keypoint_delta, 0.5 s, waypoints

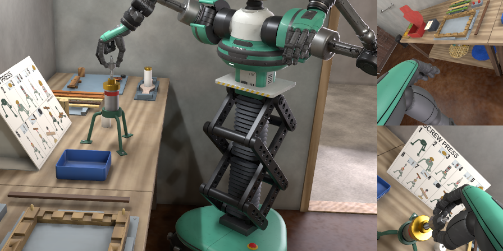R -242 378 1562, 0 100 -2, -99 0 -12, 22, tips 9 26 124, 24 62 125, 6 63 126, -10 43 56, -22 42 51. L 322 274 1326, 0 100 0, 65 0 76, 96, tips 15 12 123, 21 -106 124, 4 -106 125, -13 -107 122, -28 -104 102. Base. Camera 1472, 2 35 94, 100 -5 0

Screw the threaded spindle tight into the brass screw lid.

R503499498481501487518501520t512518496i498492498m499487494r500500500l500500500 L500500500501499500501500499 B500500500
